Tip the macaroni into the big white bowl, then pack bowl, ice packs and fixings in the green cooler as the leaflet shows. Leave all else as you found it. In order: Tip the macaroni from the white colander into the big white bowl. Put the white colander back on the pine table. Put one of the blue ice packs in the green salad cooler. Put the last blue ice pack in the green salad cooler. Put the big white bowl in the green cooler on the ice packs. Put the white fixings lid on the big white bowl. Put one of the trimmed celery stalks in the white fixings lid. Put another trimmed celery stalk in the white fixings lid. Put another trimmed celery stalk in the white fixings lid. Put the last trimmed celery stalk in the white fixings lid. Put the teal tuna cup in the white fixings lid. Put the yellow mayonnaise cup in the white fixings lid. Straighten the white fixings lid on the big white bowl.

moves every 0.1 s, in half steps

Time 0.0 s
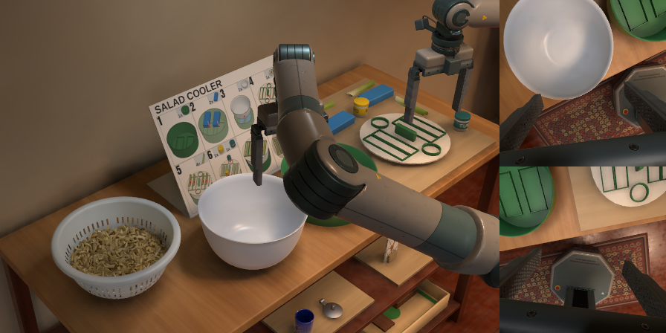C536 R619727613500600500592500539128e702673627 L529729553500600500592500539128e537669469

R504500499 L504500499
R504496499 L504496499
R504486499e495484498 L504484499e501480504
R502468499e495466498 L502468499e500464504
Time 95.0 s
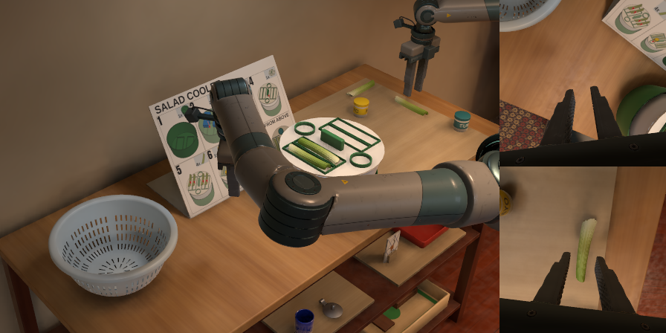C536 R636777727500600500578500563040e722699705 L501743559503598520512480597025e530678461

R501538497
R502554499
R502558499502500499500
R502552499
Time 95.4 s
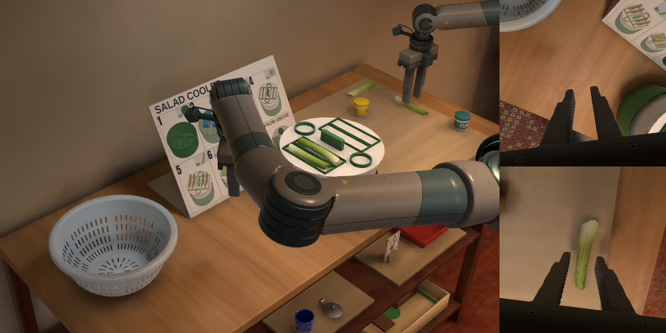C536 R636785727500600500578500562040e721701705 L501743559503598520512480597025e530678461

R501544497
R500526496
R500512496501500502497
R501502497501500502496
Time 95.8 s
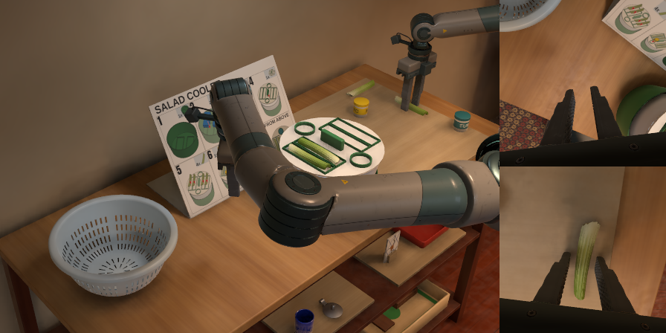C536 R636791727500600500578500563037e720703705 L501743559503598520512480597025e530678461

hold
R501500497500500500497
hold
R501500497500500500497
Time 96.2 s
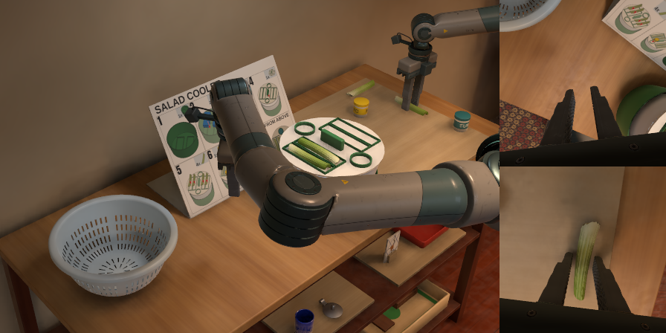C536 R636791727500600500578500562033e720703705 L501743559503598520512480597025e530678461

hold
R501500497500500500497
hold
R501500497502500499497
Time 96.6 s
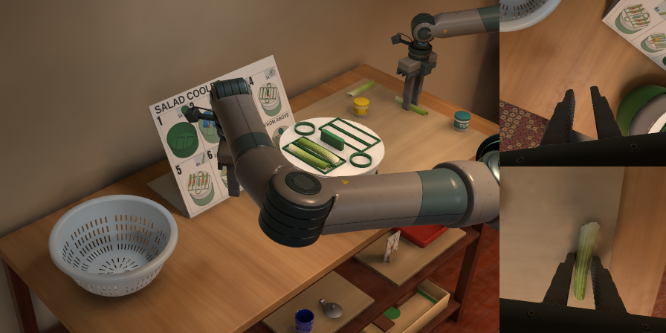C536 R636791727500600500578500562027e720703705 L501743559503598520512480597025e530678461

hold
R501500497500500500497
hold
hold
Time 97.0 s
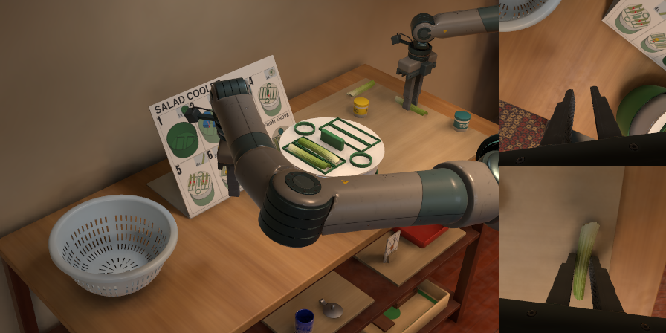C536 R636791727500600500578500562022e720703705 L501743559503598520512480597025e530678461

R502496495
R502478495e469490508
R500454496
R495424487
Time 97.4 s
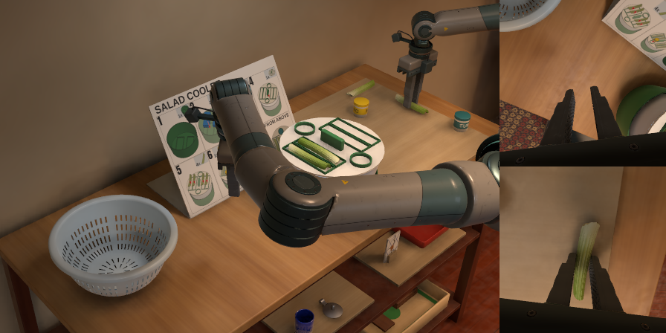C536 R636788727500600500578500562022e721702705 L501743559503598520512480597025e530679461

R485406471
R464408439
R441422407500498500500
R427438384
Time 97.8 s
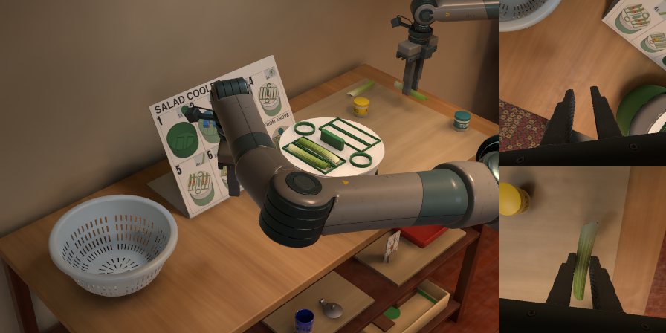C536 R630772719499600500578500563022e719697705 L501742559503598520512480597025e530679461

R421444376499496498500e392470513
R422446373
R422446371500496500500
R422446371
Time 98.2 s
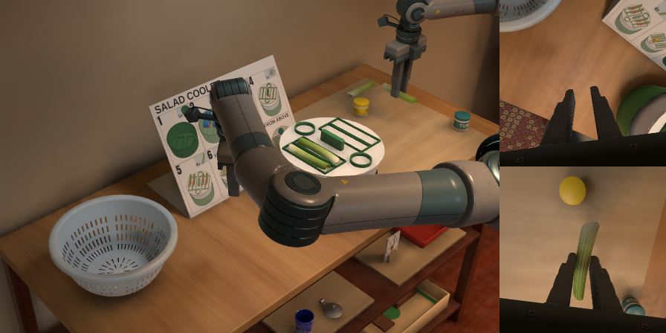C536 R617763698500600501577500564022e705691707 L501743559503598520512480597025e530678461

R422446371
R420446372498498501500e363464488
R420448372497496499500
R420446372
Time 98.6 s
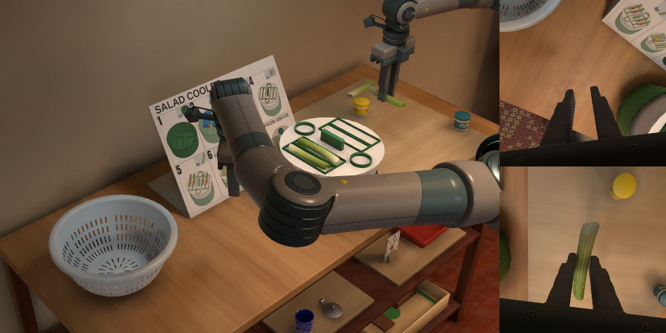C536 R603753676500600501576500565022e685684705 L501743559503598520512480597025e530678461

R422446371
R422448371498498501500
R419452370e361470448
R419456370500496500500e361468437
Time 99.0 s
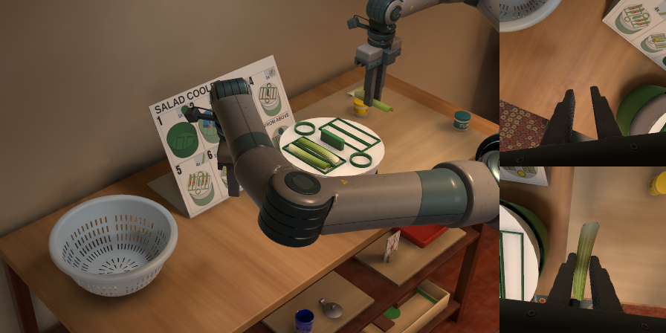C536 R589744655500600501575499566022e663677698 L501743559503598520512480597025e530678461

R419460370e364470429
R422468373
R428480382499498503500
R439502401
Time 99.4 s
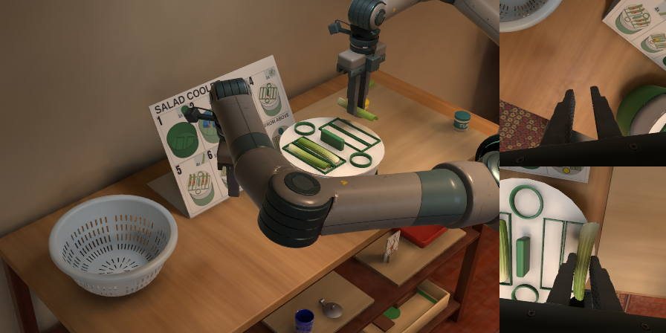C536 R575738633501600501574499567022e642670686 L501743559503598520512480597025e530678461

R453524421499498503500
R469536447
R482538468
R494526483
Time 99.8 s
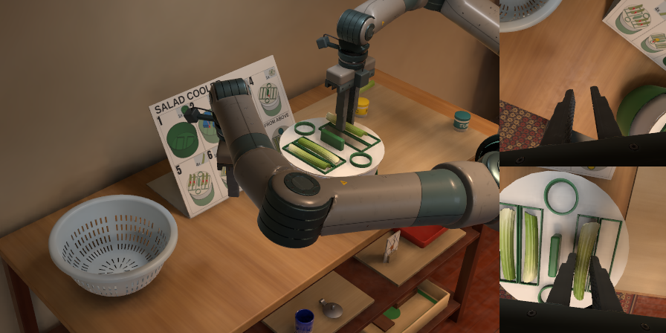C536 R568743623500600501573499568022e632673679 L501743559503598520512479597025e530678461

R499514492
hold
hold
R503500497500498500500
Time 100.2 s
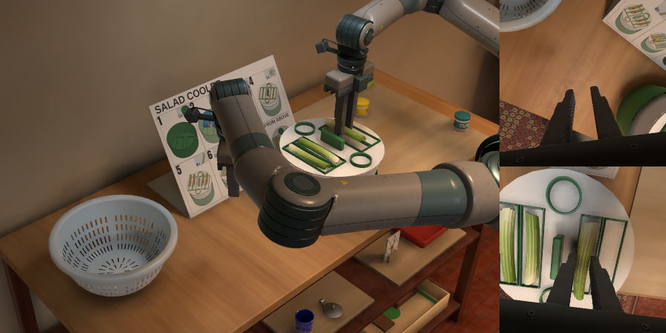C536 R568745622500600501573500568022e631674679 L501743559503598520512479597025e530678461

hold
hold
R504510499500498500500
R506518500500496500500
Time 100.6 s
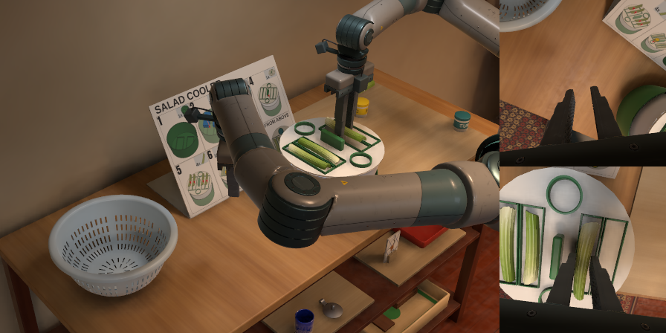C536 R568745622500600501572500569022e631674679 L501743559503598520512479597025e530678461

R506524500
R506524500e495524504
hold
R503508497
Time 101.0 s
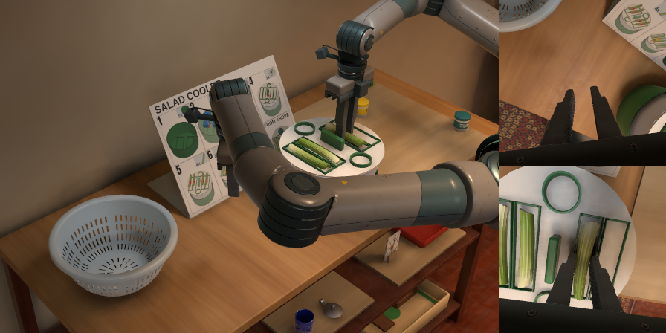C536 R568749622500600500571500570022e631675680 L501743559503598520512479597025e530678461

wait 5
R504502499
hold
hold
hold
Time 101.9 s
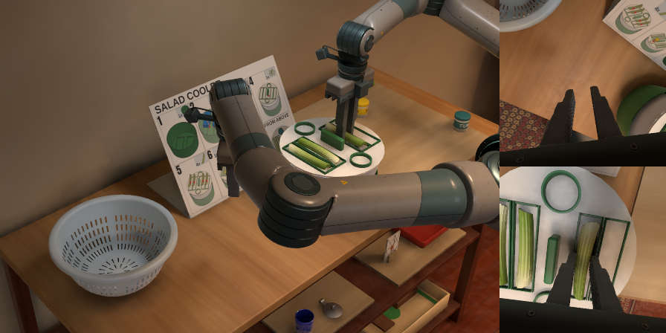C536 R569749622500600500572500570022e631676680 L501743559503598520512479597025e530678461

R503500497500500500508
hold
hold
hold
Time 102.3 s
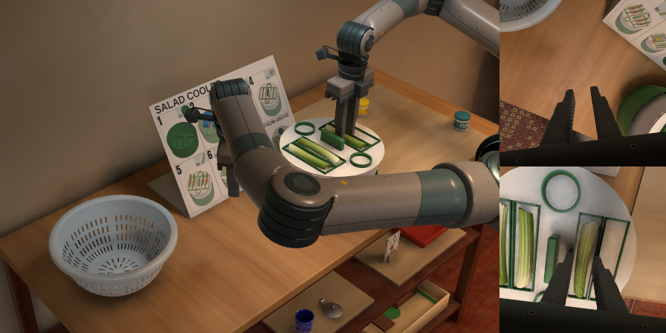C536 R569749622500600500571500570030e631676680 L501743559503598520512479597025e530678461

R502498499
R502480499
R503458501500502500509
R508440521500508500500
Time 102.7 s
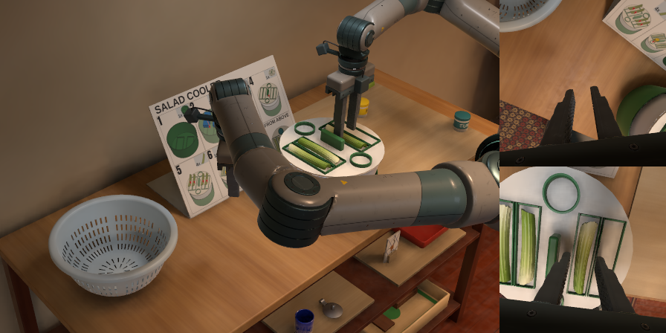C536 R569745623500600500572500569039e632674680 L501743559503598520512479597025e530678461

R516436547500518500500
R527458588500530500500
R534490620500542500500
R540520639500548500500e581530561
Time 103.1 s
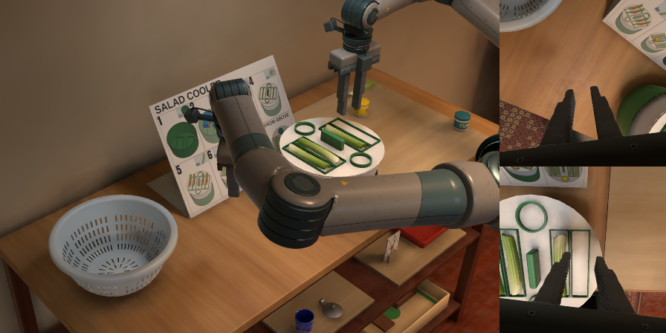C536 R573739638500600500584500555039e641671686 L501743559503598520512479597025e530678461

R542536645500550500500
R541544643500550500500
R540546641500552500500
R540548639502552499500
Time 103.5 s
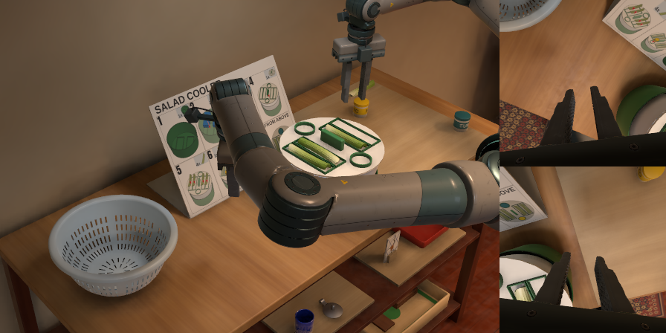C536 R579746664500600499596500527039e658676696 L501743559503598520512479597025e530678461

R540550639502550499500e556544530
R540550639503550501500e545542524
R540550641502550499500e544540520
R540550641502550499500
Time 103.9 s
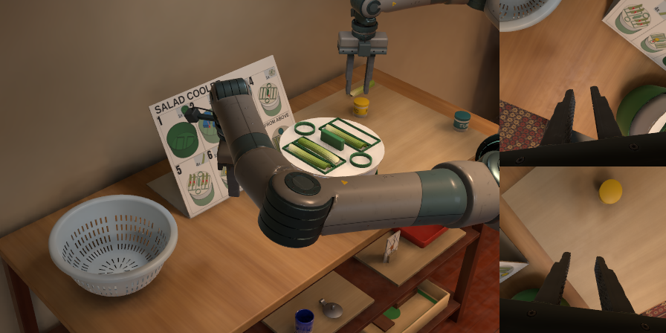C536 R586755689500600500600500497039e671682702 L501743559503598520512479597025e530678461

R540550641502550499500
R540550639503550501500
R540550639503550501500
R540550639503550501500
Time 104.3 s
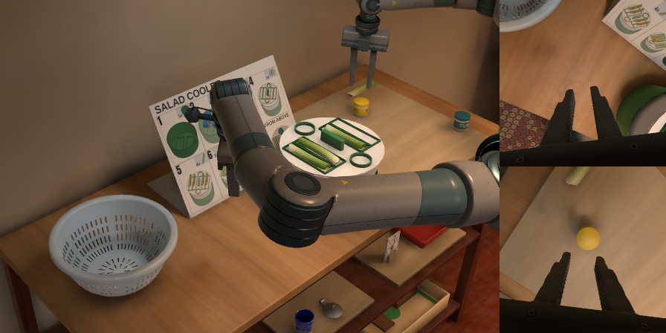C536 R592763714500600500594500467039e680688705 L501743559503598520512479597025e530678461

R539550637500550500500
R538548635502548499500e464538496
R536546630503546501500e451538495
R533540616503542501500e443536491
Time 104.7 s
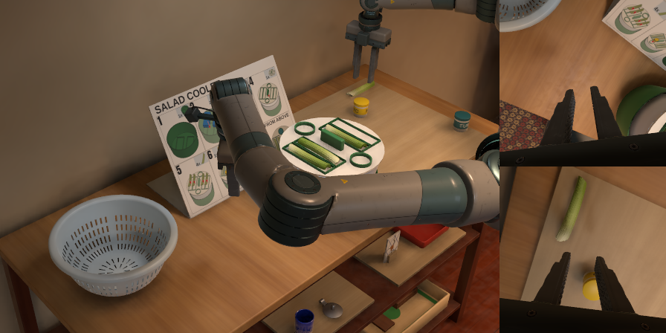C536 R599772738500600499581499441039e682693706 L501743559503598520512480597025e530678461

R529536600503538501500
R523526579502530499500
R517520558502522499500
R509512531502514499500
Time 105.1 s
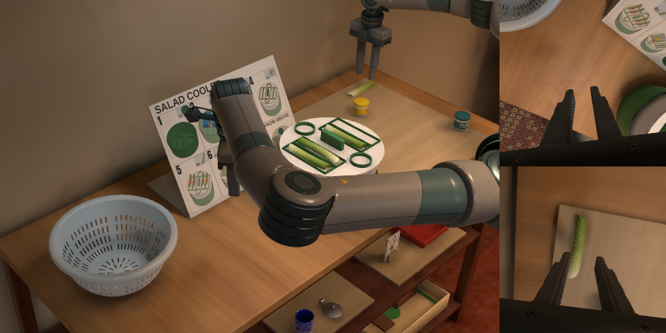C536 R603777752501600498569498428039e679697705 L501743559503598520512480597025e530678461

R504504511
hold
hold
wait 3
R500498494
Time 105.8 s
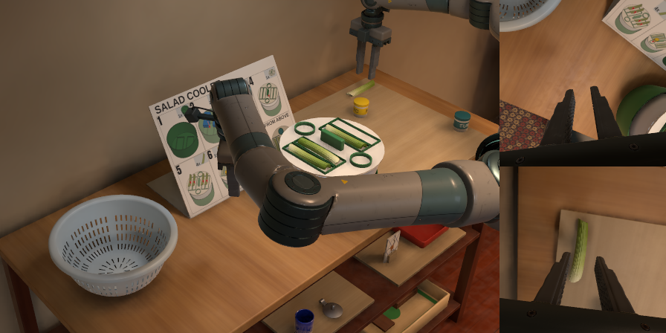C536 R603777753500600499568499426039e678697705 L501743559503598520512480597025e530678461

hold
hold
hold
hold
R500518496503500501500
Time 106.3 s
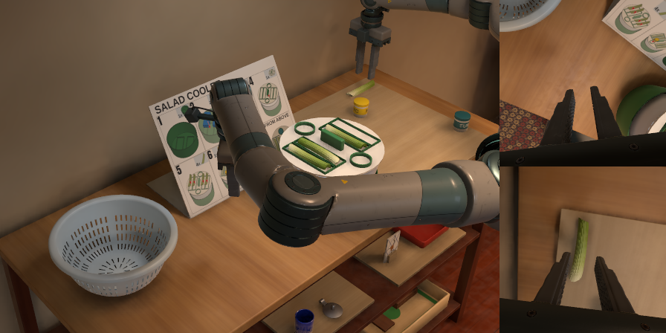C536 R602777753500600499568499426039e677697705 L501743559503598520512480597025e530678461

R499538496
R499554498
R499558498
R500552496
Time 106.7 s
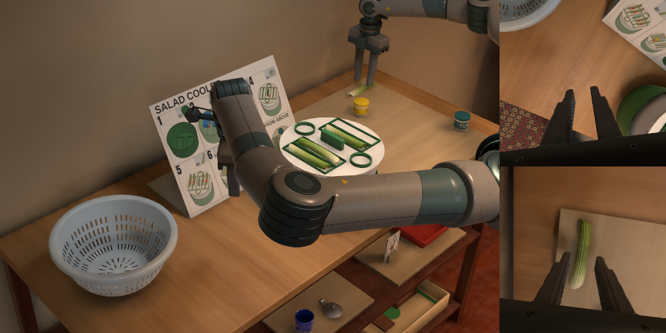C536 R602785753500600500568500426039e676701705 L501743559503598520512480597025e530678461

R502542495
R502524495
R502512495502500499497
hold
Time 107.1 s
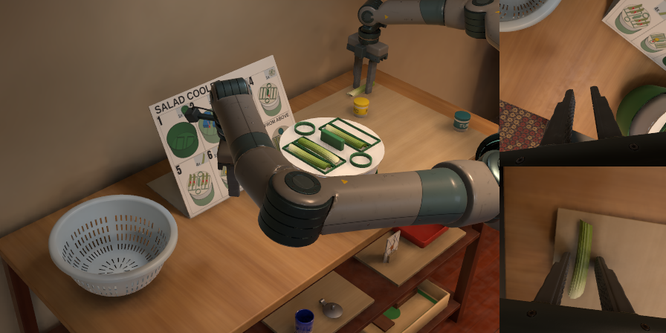C536 R602791753500600500568500426036e675704705 L501743559503598520512480597025e530678461

R502500495502500499497
hold
R502500495500500500497
hold
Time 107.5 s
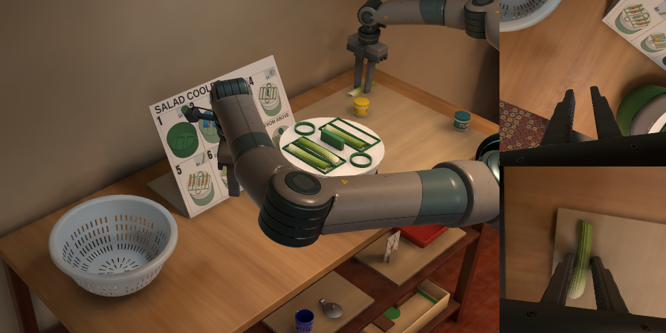C536 R602791753500600500568500427030e675704705 L501743559503598520512479597025e530678461

R502500495500500500497
hold
R504498494500500500497
hold
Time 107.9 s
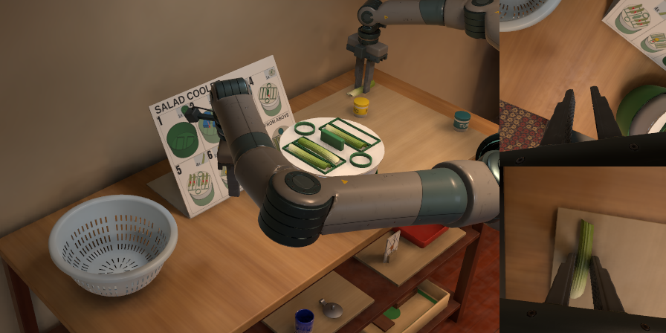C536 R602791753500600500568500427024e675704705 L501743559503598520512480597025e530678461

R503498497500500500497
hold
R502496495
R502478495
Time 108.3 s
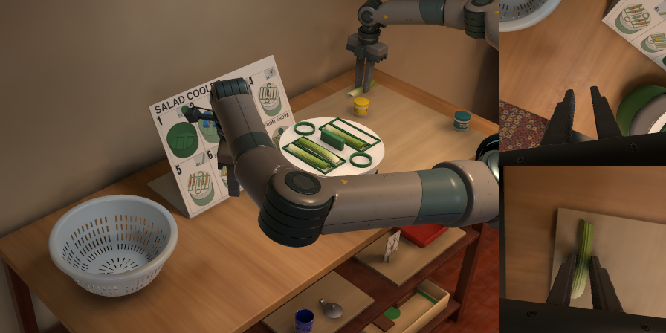C536 R602791753500600500568500427022e675704705 L501743559503598520512480597025e530678461

R503454492
R500422483503496501500
R495404465502490499500
R488408428500476500500
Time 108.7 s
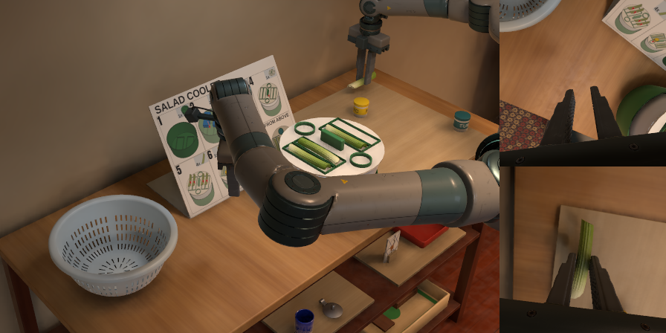C536 R601780751500600501569501428022e678699705 L501743559503598520512480597025e530678461

R480426390500462500500e482464496
R474442362500452500500
R472448352499448498500
R471450349499446498500
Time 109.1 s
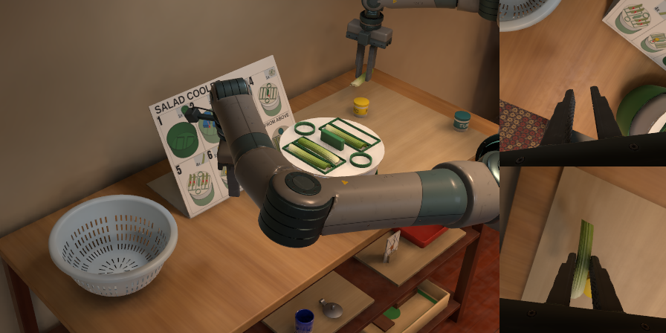C536 R597768731499600501585501448022e684691706 L501743559503598520512479597025e530678461

R470452347499446498500
R470452347497446499500
R470454347497448499500
R470452347497448499500e430478484
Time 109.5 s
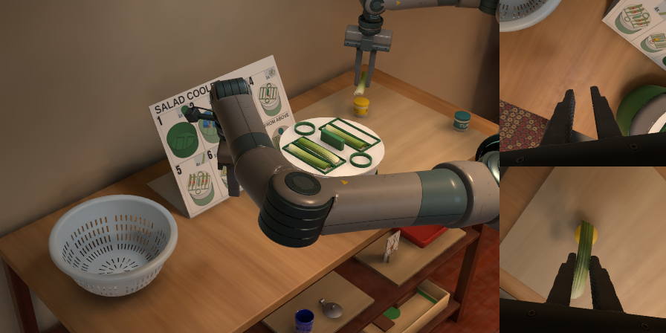C536 R592760705499600501597501477022e681686705 L501743559503598520512480597025e530678461

R470452347499446498500e422476480
R472452346499446498500e416472476
R470452347497446499500
R470452347497448499500
